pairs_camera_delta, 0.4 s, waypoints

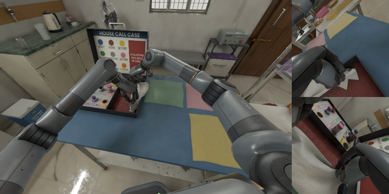R -59 -103 722, 5 52 85, -99 -11 12, 0, tips 18 42 121, 24 57 124, 6 54 122, -14 43 56. L -86 22 602, 0 70 71, -99 -12 11, 0, tips 16 -41 122, 24 -58 124, 6 -55 123, -14 -43 56. Base. Head -11 46. Camera 521, 0 -70 -72

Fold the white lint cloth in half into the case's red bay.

R: position x=-15 y=+8 z=+11 rotation rx=+0.7 ry=-0.1 rz=+0.1 thumb thumb_x=+1 thumb_y=+7 thumb_z=-2 index index_x=+0 index_y=-5 index_z=-2 middle middle_x=+0 middle_y=-2 middle_z=-1 ring ring_x=+0 ring_y=+0 ring_z=+1 | L: position x=-14 y=+8 z=+11 rotation rx=+0.0 ry=-0.1 rz=+0.1 grip=+1 thumb thumb_x=+2 thumb_y=-10 thumb_z=-4 index index_x=-1 index_y=+7 index_z=-3 middle middle_x=+0 middle_y=+4 middle_z=-2 ring ring_x=+0 ring_y=+0 ring_z=+0 | base forward=+0 left=+0 turn_left=+0.0
